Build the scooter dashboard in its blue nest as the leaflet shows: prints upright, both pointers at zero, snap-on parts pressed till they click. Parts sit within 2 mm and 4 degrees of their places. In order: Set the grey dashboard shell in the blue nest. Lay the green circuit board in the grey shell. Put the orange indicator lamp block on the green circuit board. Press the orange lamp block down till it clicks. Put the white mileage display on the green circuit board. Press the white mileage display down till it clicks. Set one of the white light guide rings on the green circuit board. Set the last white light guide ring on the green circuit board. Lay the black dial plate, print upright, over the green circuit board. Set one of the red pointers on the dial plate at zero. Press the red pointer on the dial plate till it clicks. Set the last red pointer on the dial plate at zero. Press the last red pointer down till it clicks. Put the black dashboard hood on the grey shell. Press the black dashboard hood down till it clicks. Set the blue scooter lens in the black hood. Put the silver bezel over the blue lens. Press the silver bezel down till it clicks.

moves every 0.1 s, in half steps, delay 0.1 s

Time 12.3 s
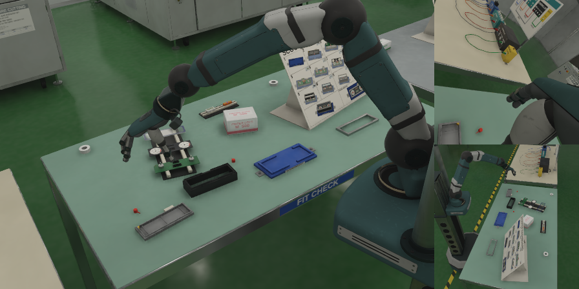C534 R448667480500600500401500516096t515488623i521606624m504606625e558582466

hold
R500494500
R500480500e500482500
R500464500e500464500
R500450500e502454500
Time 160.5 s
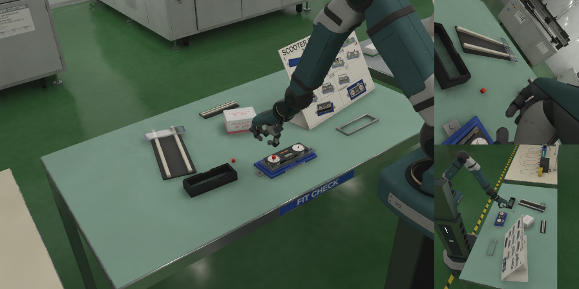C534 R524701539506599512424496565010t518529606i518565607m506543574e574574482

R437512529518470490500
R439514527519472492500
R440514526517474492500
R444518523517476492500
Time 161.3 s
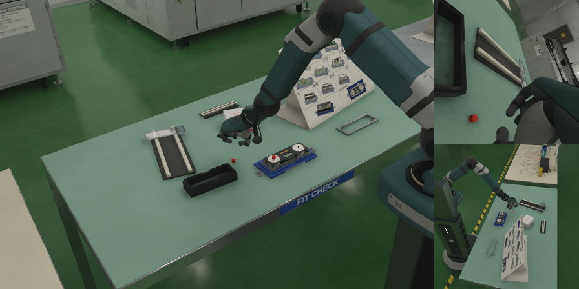C534 R503710550509593535407496536011t518529606i518566607m506543574e562589488

R494530501
R500518500
hold
hold
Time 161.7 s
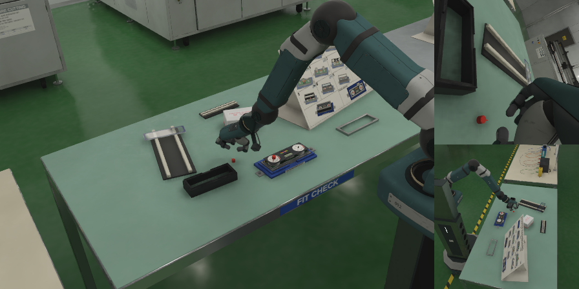C534 R503714550509593536407496535011t518529606i518566607m506543574e560592490

hold
R498514490
R494526485499500502500
R494534485
R496534491
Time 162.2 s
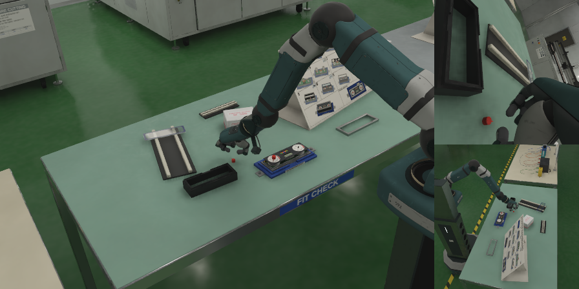C534 R502717549508593535407495535011t518529606i518566607m506543574e559594490

R499530494
R500522498
R500512500
hold
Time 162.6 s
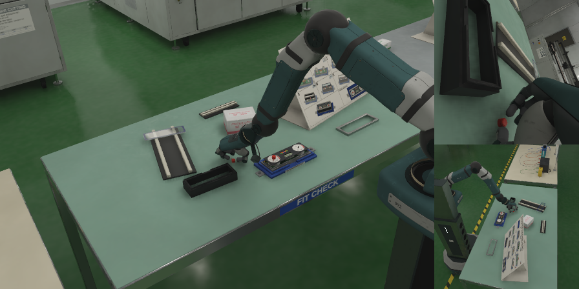C534 R502723548508593535407495535011t518529606i518566607m506543574e557598491

hold
R500500498
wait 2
Rt500505500i500495500
hold
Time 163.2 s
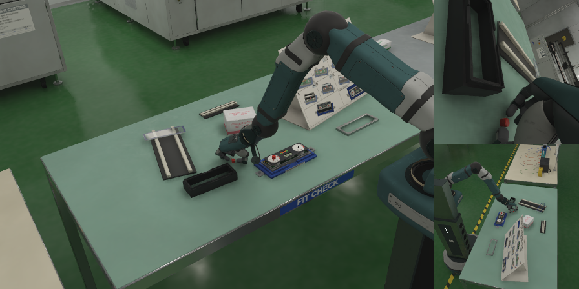C534 R502723548508593535407495535010t518529606i518565607m506543574e557598491

hold
Ri501495500
Ri501495500
Rt500497500i500498500
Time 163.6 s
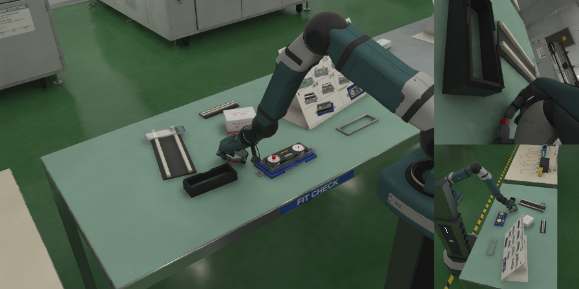C534 R502723548508593535407495535002t518534606i519559608m506543574e557598491

Rt500499499i500499499m500500499
Rt500500499m500500497
Rt500502499i500498499
Rt500502500m500500497
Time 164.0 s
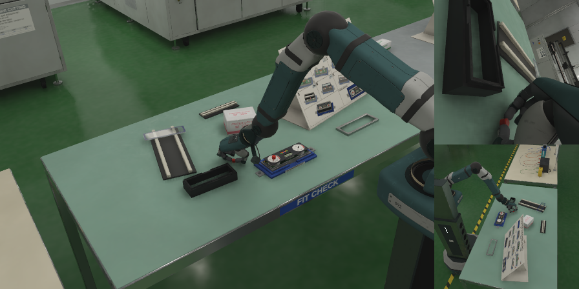C534 R502723548508593535407495535003t517533605i518558607m506543572e557598491

R500494500m500500497
R500484500
R500472500t500501500m500500498
R500462500i500498500
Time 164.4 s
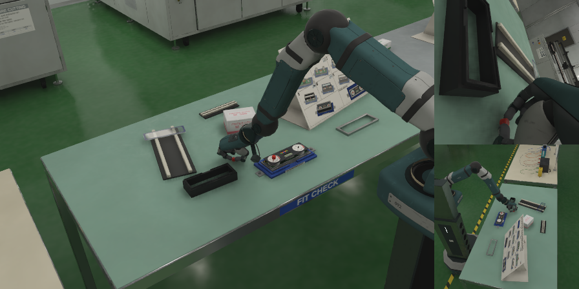C534 R502721548508593535407495535001t517534606i518558607m506543569e557597491

R500462500
R500466500t500502499
R500478500
hold
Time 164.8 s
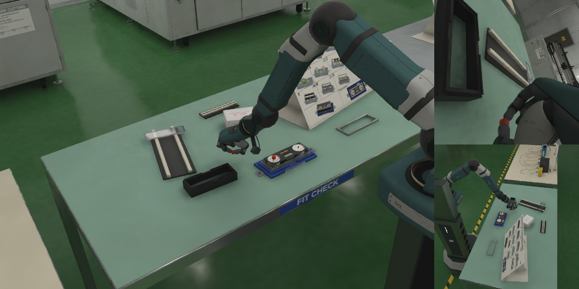C534 R502713548508593535407495535001t517534606i518557608m506543569e560591488

hold
R500500500
hold
R510496500
R527490502500504500500
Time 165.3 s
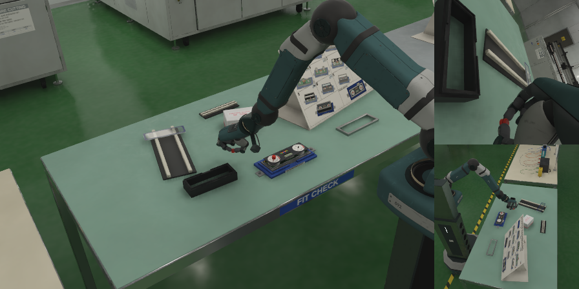C534 R502713548508593535407495535001t517534606i518557608m506543569e560590488

R546480504500506500500
R564472503500510500500
R579470504500512500500
R592468505500514500500
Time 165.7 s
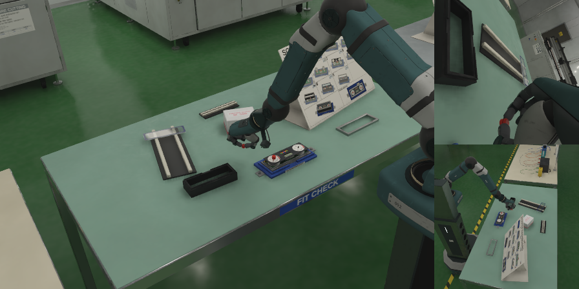C534 R515708548510593535409495541001t517534606i518557608m506543569e567583487

R598472506500514498500
R600476507500516498500
R600484507500518500500
R600492507500518500500
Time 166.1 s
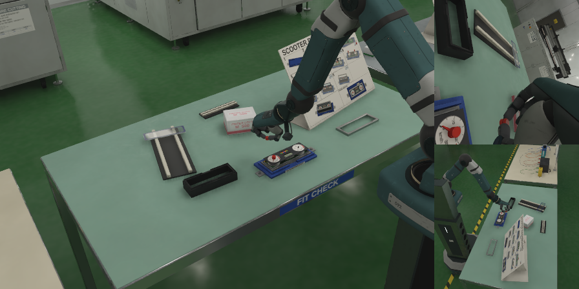C534 R534703549514593533414494551001t517534606i518557608m506543569e577576486

R594500509500516498500
R586506508500516498500
R567518507500514498500
R546530505500510500500
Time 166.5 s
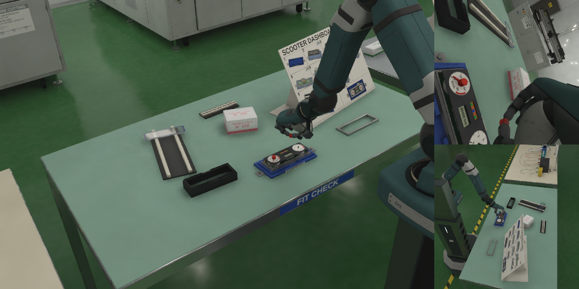C534 R551704550518593531421495561001t517534606i518557608m506543569e583574489

R528536504i500497499
R513534503
R504524501
R502512500
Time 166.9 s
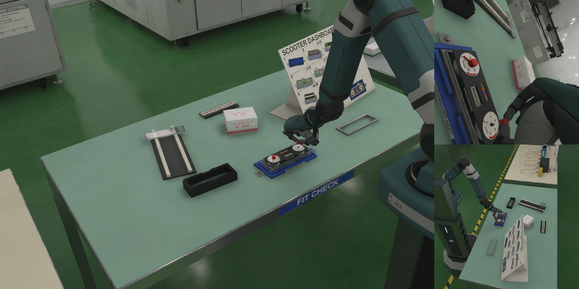C534 R555711550519593531422495562001t517534606i518557608m506543569e583579493

hold
R500500500500500500500
hold
R500502500
R500508498
R500512498
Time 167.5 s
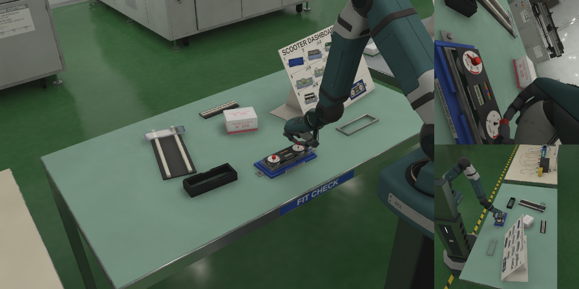C534 R555712550519593531422495562001t517534606i518557608m506543568e583579494

R498512500
R500508500
R500504500
hold
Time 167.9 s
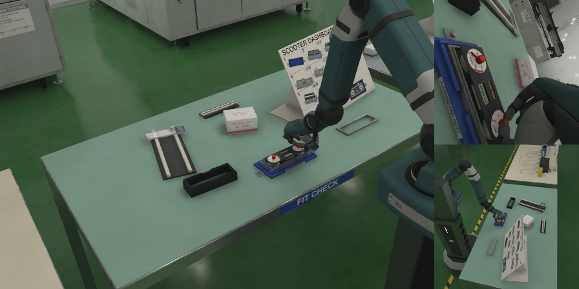C534 R555714550519593531422495562001t517534606i518557608m506543568e582581495

hold
Rt500501500i500498499
Ri500499500
Rt500499500i500501500
Rt500496501i500503500
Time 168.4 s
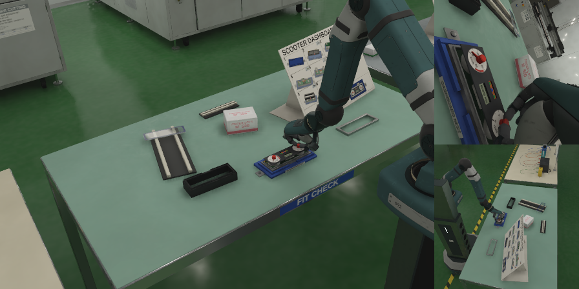C534 R555714550519593531422495562001t517534606i518557608m506543568e582581495

Rt500494501i499505499
Rt500492501i499510499m500500502
Rt500496500i499507500
Rt500499499m500500505
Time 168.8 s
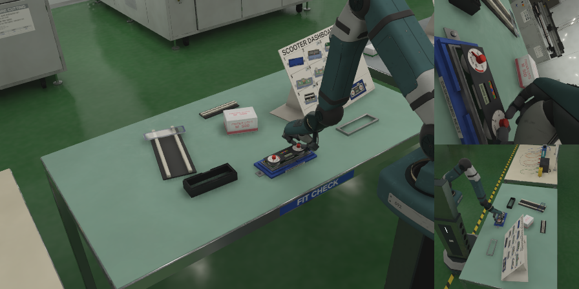C534 R555714550519593531422495562012t517527607i518565607m506543569e582581495

hold
hold
R500490500
R502480500
